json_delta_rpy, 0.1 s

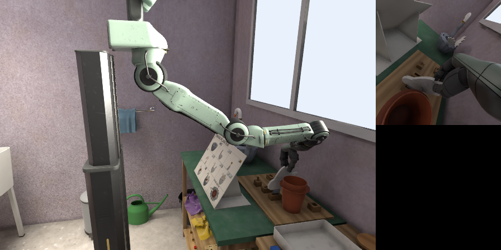R 734 -28 180, 1 3 -100, 5 100 3, 3, tips 20 45 148, 31 67 150, 8 68 149, -13 49 72. Base. Camera 35 -866 637, 21 95 -24, 98 -22 0

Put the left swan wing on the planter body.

{"arm": {"position": {"x": -0.8, "y": 10.3, "z": 12.9}, "rotation": {"roll": 0.0, "pitch": -0.1, "yaw": -2.7}, "grip": 0.00, "ring": {"ring_x": 0.0, "ring_y": 0.3, "ring_z": -1.8}}}
